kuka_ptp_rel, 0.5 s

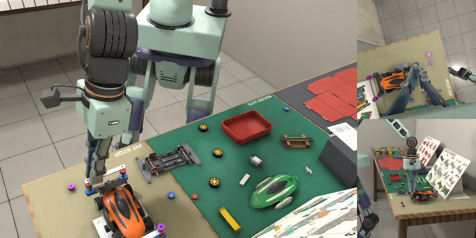R joints 17 41 27 98 -40 43 -103, 586 -15 96, 14 -14 -98, -71 -71 0, 9. Torso joints 365. Base. Camera 951 201 576, -76 -12 -64, -21 97 6

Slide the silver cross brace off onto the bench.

PTP_REL {A1 2.43, A2 -0.03, A3 1.19, A4 0.13, A5 -0.65, A6 0.20, A7 -1.11}
GRIP(0.0)
SET_torso({t1 -1.0})
